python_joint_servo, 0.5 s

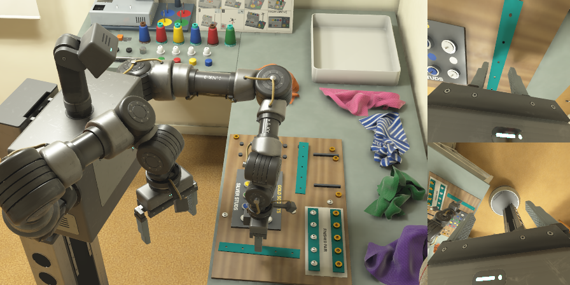R joints 153 31 -112 122 -73 52 -151, 372 -212 456, 0 0 -100, -50 -86 0, 110. L joints 93 15 -116 104 -65 -3 9, 474 125 54, 0 0 -100, 21 -98 0, 44. Torso joints 746. Base. Camera 790 -994 1452, -28 70 -66, 94 35 -3
right.servo_j([2.678, 0.541, -1.946, 2.131, -1.268, 0.908, -2.635])
right.gripper.move(0.110)
left.servo_j([1.627, 0.269, -2.020, 1.816, -1.138, -0.046, 0.162])
left.gripper.move(0.044)
torso.move(0.746)
base.move(0.000, 0.000, 0.000)

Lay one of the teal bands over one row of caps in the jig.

right.servo_j([2.676, 0.543, -1.944, 2.136, -1.265, 0.905, -2.629])
left.servo_j([1.573, 0.253, -2.063, 1.765, -1.089, -0.086, 0.129])
torso.move(0.748)
